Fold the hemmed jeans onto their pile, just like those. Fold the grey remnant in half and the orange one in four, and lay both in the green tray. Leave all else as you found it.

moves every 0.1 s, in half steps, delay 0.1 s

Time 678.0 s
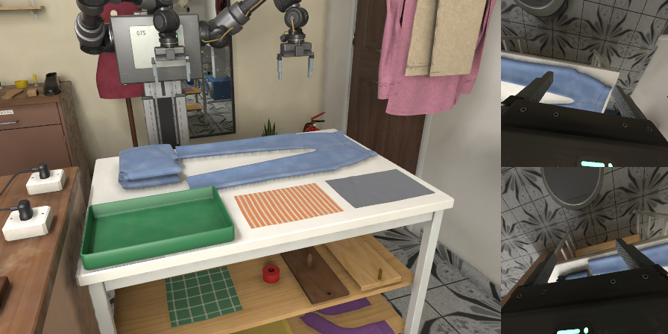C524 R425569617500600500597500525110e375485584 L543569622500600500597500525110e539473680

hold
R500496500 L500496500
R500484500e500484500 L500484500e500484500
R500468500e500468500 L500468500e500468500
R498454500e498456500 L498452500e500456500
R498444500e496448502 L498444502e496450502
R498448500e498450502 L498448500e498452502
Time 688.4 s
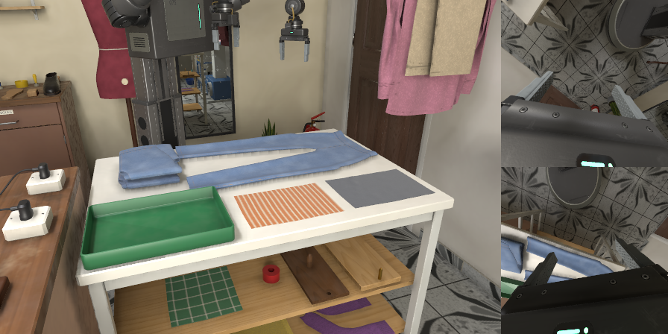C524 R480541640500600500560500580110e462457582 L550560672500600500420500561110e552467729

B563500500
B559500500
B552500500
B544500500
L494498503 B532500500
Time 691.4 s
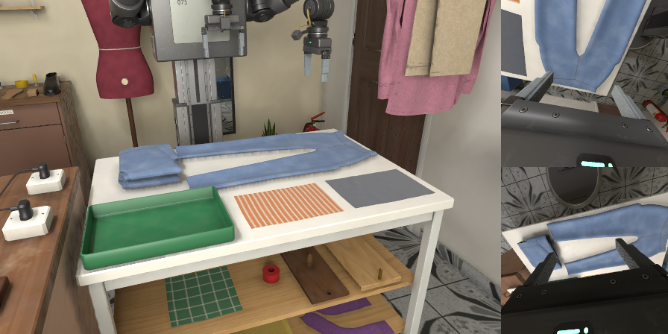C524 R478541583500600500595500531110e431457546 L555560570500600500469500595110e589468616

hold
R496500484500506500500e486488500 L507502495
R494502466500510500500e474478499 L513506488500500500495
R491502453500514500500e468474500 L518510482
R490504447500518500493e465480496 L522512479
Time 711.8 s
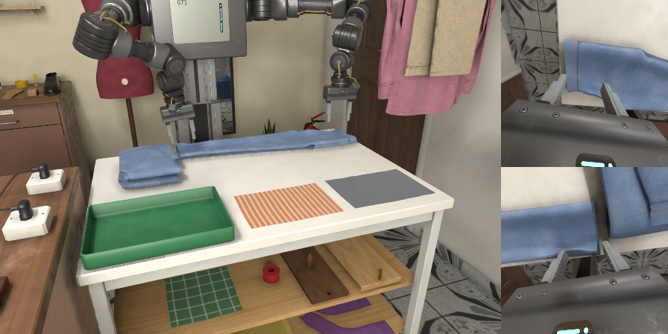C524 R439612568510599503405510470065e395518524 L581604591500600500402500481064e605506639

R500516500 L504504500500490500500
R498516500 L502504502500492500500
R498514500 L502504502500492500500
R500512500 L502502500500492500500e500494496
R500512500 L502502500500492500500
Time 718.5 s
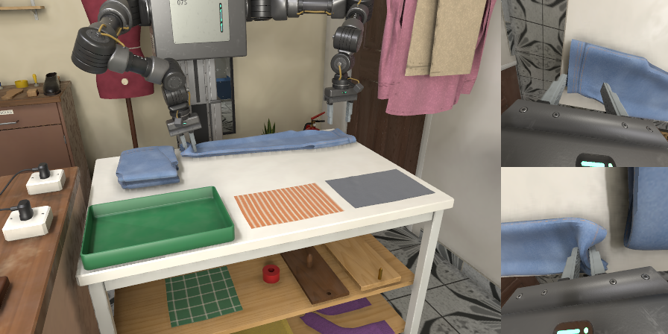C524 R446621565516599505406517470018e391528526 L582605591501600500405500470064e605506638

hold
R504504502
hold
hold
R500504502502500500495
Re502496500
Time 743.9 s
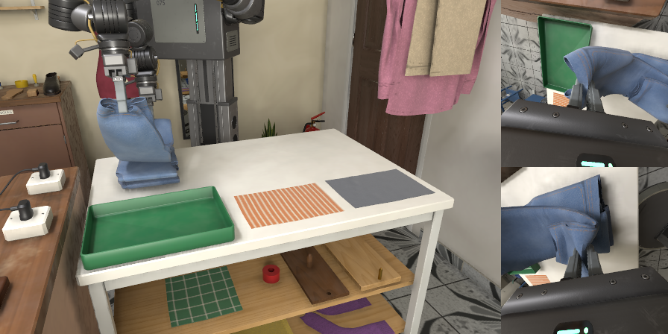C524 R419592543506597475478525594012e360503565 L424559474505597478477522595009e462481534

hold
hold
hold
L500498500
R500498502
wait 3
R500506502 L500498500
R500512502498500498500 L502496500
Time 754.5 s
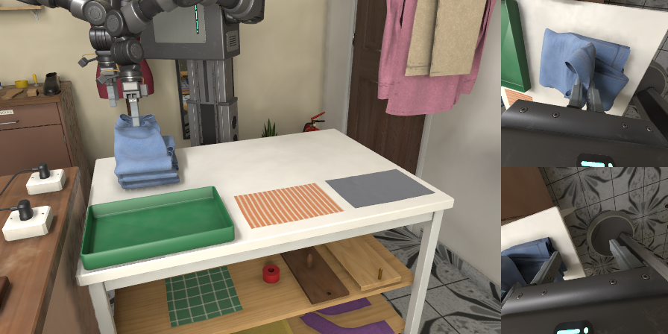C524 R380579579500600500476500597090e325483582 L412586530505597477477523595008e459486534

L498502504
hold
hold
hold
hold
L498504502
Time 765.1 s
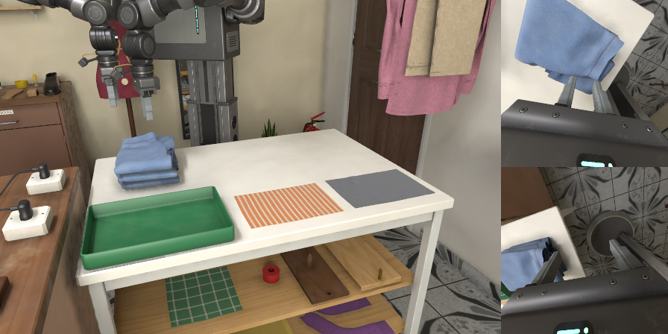C524 R380579579500600500476500597090e325483582 L421581537500600500453500588031e474487528

L541488473500472498500
L543490475500474498500
L541492475500478500500
L536494478500480500504e536490496
L530498480500484500500
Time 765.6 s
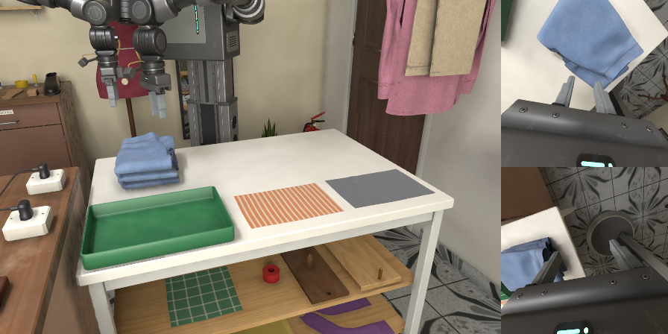C524 R380579579500600500476500597090e325483582 L431578530500600500435500576040e486486526

L524500485500488500500
L515500492500492500500
hold
hold
hold
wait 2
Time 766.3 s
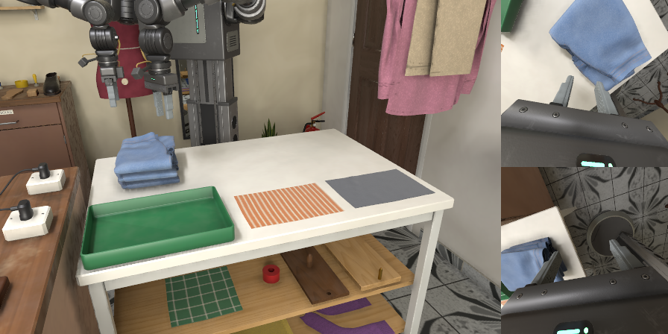C524 R380579579500600500476500597090e325483582 L435578528500600500429500570040e491485525

B500500505
B500500515
B500500527
R504500500 B500500537
B500500546
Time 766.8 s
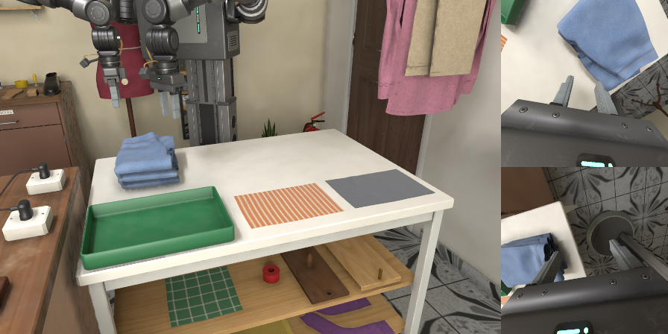C524 R383579575500600500471500596090e328483577 L442578528500600500425500566040e496485527

L504500500 B500500555
R502498500 B500500562
L502500502 B500500568
B500500573
R502500500 L502500502 B500500577
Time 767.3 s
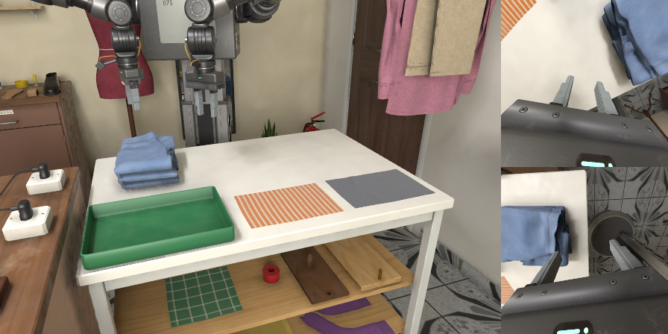C524 R403579564500600500450500587090e347483554 L471578530500600500412500548040e522485541

B500500578
B500500579
B500500579
B500500576
B500500573
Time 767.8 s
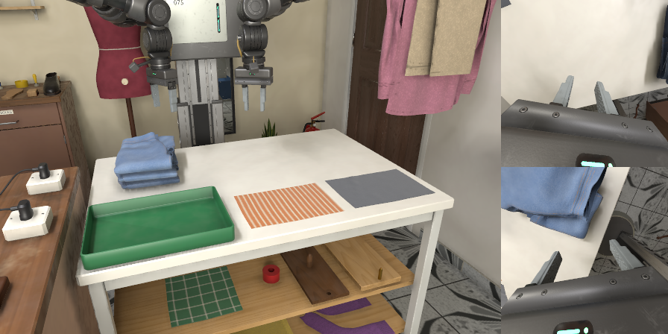C524 R432579555500600500427500569090e381483530 L506578543500600500402500520040e552485568

B500500568
B500500562
B500500553
B500500545
B500500536
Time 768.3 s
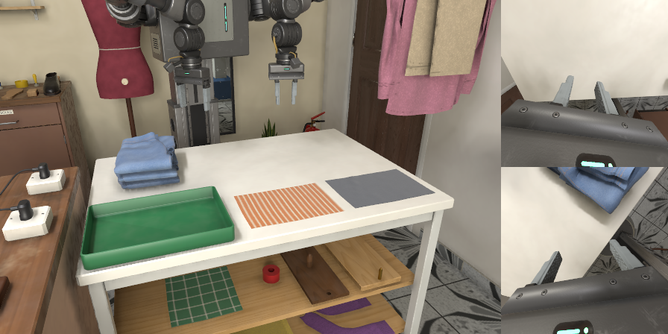C524 R456579555500600500413500550090e413483518 L531578561500600500400500497040e570485597

L498500498 B500500525
R496500498 L498500498 B500500514
L496500496 B502500506
B509500504
B522500507
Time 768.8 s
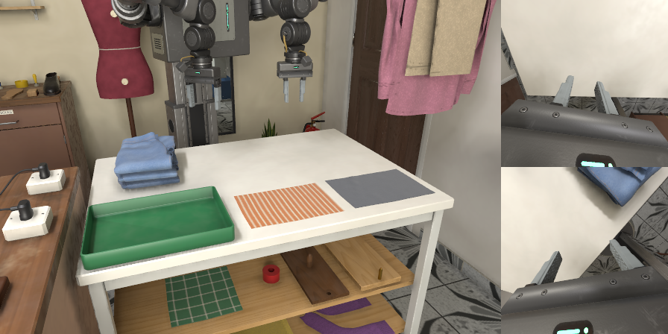C524 R462579556500600500410500544090e425483516 L537578566500600500401500490040e574485607

B535500514
B545501519
B553501522
L504502500 B559501523
B561501524
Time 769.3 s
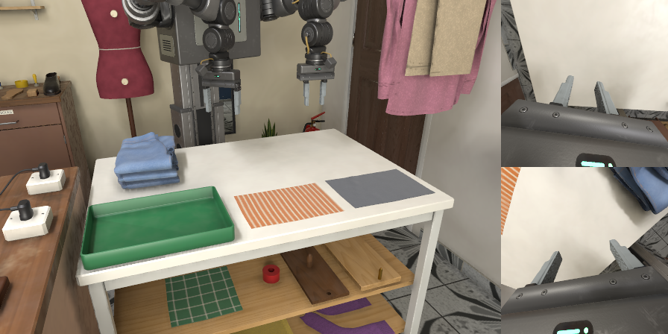C524 R481579538500600500408500538090e443483499 L555578553500600500401500484040e587485598

L498498502 B561502526
B558501524
R502500502 B552501520
B545501518
B534501515
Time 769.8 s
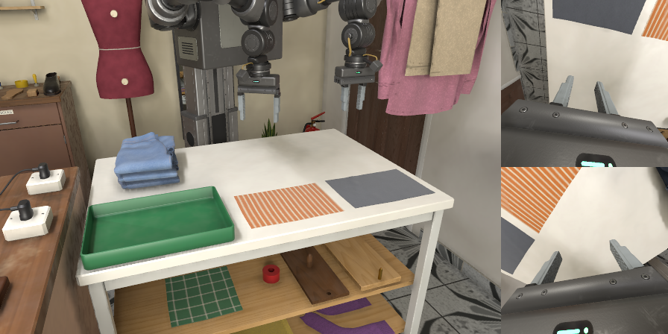C524 R509579516500600500405500530090e475483473 L581578537500600500403500475040e610485585

B521500508
B509500503
hold
hold
L498498500
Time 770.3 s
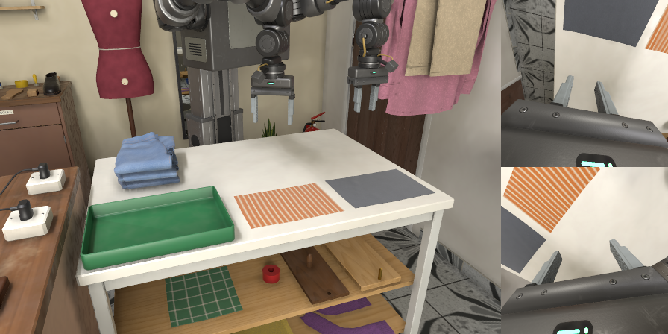C524 R516579511500600500404500528090e486483465 L587578534500600500404500473040e617485581

hold
hold
hold
hold
hold
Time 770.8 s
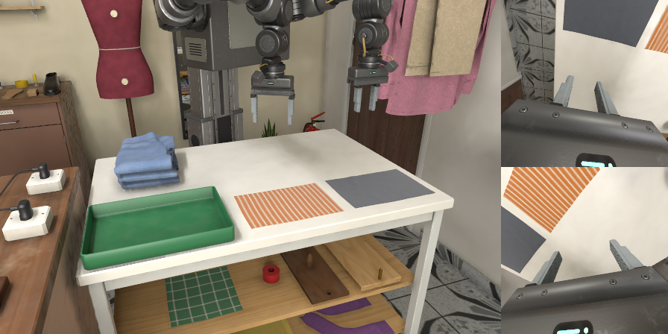C524 R516579511500600500404500528090e486483465 L587578534500600500404500473040e617485581

R510500485500498500500 L493504493
R522500467500494500492 L486510483498500498500
R533502454500492500500 L477514476496500498500
R534504448500490500487 L473514475494498499500
R540504443500490500500 L471514471494498499500
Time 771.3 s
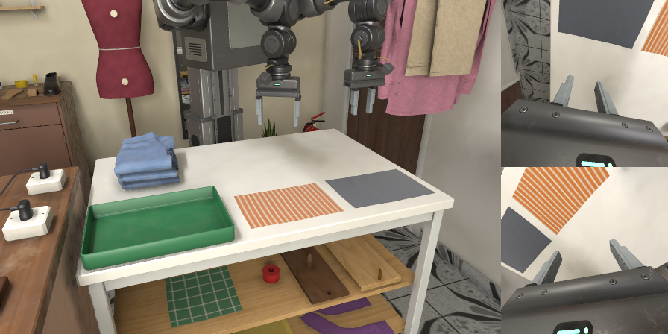C524 R520579504500600500403500524084e483484464 L584580531501600498404500473040e615486578

R545504438500488500494 L470518469494498499500
R549506434500486500500 L468522467494500499500
R551510432500486498493e506502503 L468524465494500497500
R555514431498484498500 L465524462492498497500
R557516433498484498492 L464526464492498497500
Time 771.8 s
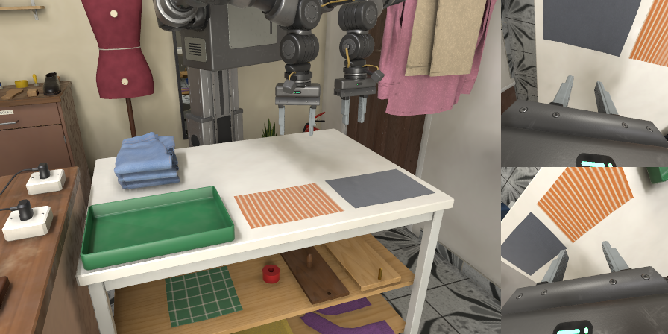C524 R532581488500600500401500512064e482486463 L576585522503600493404500472040e610490571

R555518437500482500500 L466528464492500497500
R556520441500482500491 L468530463490500497500
R554522448498482498500 L470532465490498497500
R553524456498482498493 L472532465490498497500
R549526468500480500500 L474532469492498497500
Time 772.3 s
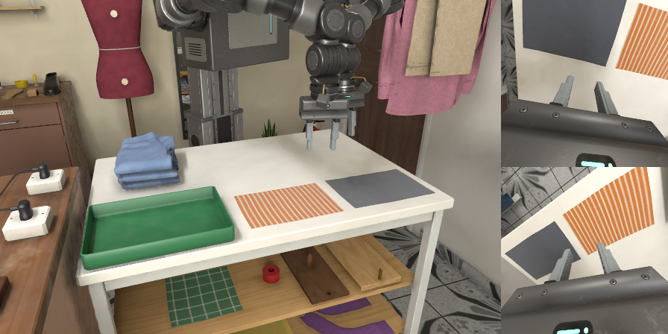C524 R546586473500600500400500497041e490489466 L567593513505599485404500470040e603497563

R548528478500480500500 L479532470492498497500
R547536487500484498500 L480536470
R548544495500486498500 L482540470494500499500
R548554497498488498500 L484542470496500496500
R548562501498488498500 L487540471496500496500
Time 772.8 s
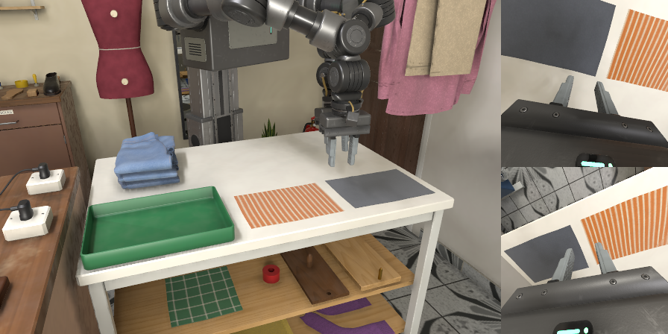C524 R558595468500600501402500482040e501497473 L562602505507598479405501469040e596505558

R544566501500488498500 L487540475
R539564504500488496500 L490538479496500498500
R530558503500490496500 L490536483496500498500e479520488
R520548502500490498500 L495530489e483518492
R510538501 L495526494498500498500
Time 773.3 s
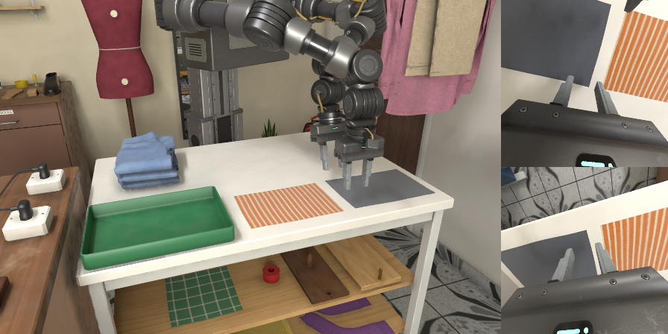C524 R568611468502600501404502472040e513510483 L559612500509597477405502469040e589513554

R504530502 L500524500
R502526502 L500522500
R500520500 L500518500
R498518498 L500514500
R498516498500498500500e501522506 L500512500
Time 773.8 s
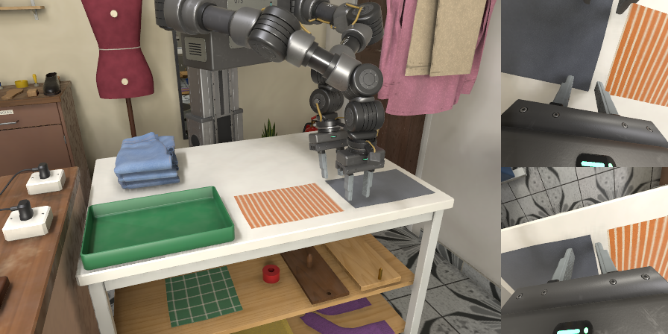C524 R568618468502600501405502470040e515517487 L559617499510597476405502469040e587517554

R500512500e501522506 L498510500
R500508502e501518506 L500510502
R500506502 L500508500
R500504500 L500506500
hold
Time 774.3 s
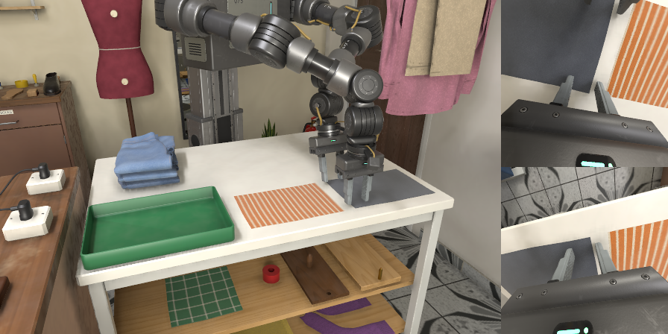C524 R568621468502600501405502469040e516522488 L559620499510597476405502469040e587519554

hold
hold
R502502500 L502502500
R502506500 L504506500
R502508502 L504508500
R504506500 L504506500
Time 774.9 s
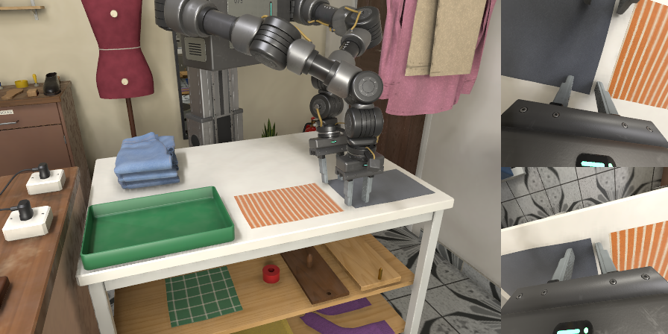C524 R569622468502600501405502469040e516523489 L560621499510597476405502469040e587520554

L502504500
R500502500
hold
hold
R502502500500500500495 L502502502500500500495
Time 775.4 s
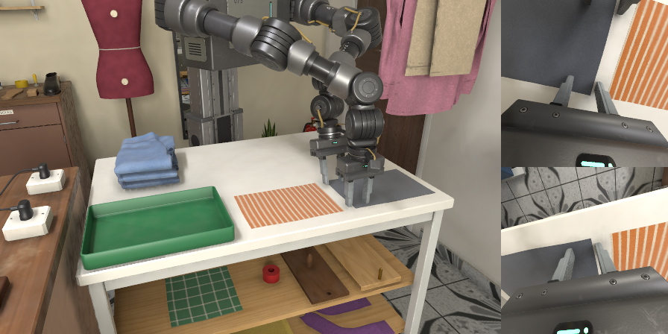C524 R569622468502600501405502469040e517524490 L560621499510597476405502469040e587520554

R504502502500500500490 L504502502500500500490
R506502501 L506502501
R506502501500500500495 L506502501500500500486
R506502503 L506502503
R504502504500500500494 L506502503500500500496
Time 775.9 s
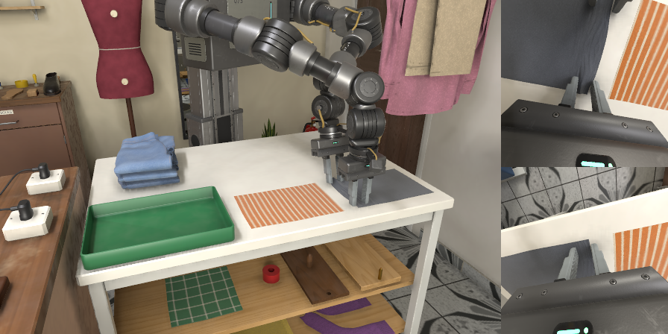C524 R570622469502600501405503469026e518524491 L561621499510597476405502469024e587520554

R504502502 L508502501
R506502501500500500494 L506502501500500498495
R506502501 L508502501
R506502503500500498495 L506502501500498500495
R506502503 L508502503
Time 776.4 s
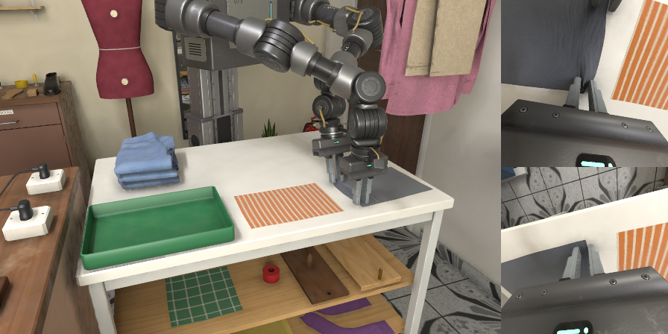C524 R571622469503600501405503469011e519525493 L562621500511596476405503469011e588520555

R506502503500502500496 L508502503502500500497
R506502501 L508502503
R506504503500500500500 L506502501500500500497
hold
L502502500500500500505
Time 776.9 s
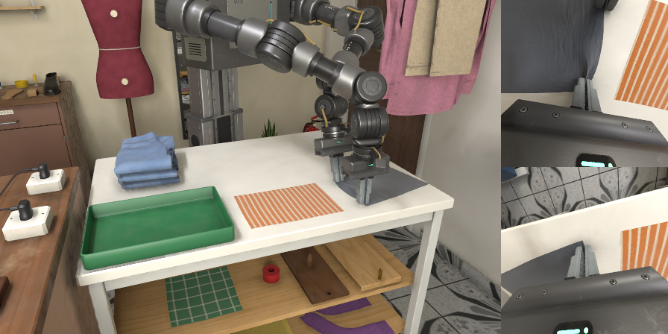C524 R573622470503600501405503470005e520525495 L564621500511596476405503469002e589520555

hold
R500502500500500500495 L502502500500500500495
R502502500
hold
L502502500
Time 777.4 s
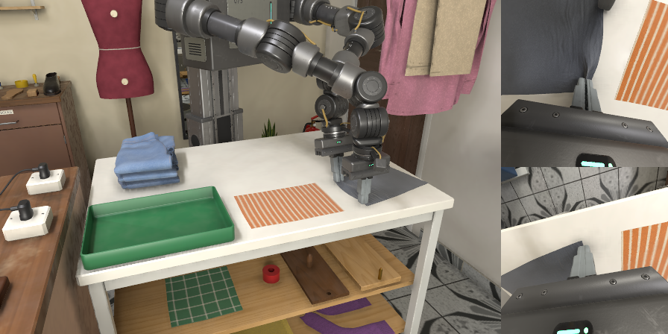C524 R573622470503600501405503470000e520525495 L564621500511596476405503469002e589520555

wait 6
R500500500
R500496500498498500500
R500492500498496500500
R502490502498494500510
R502492502496492500509
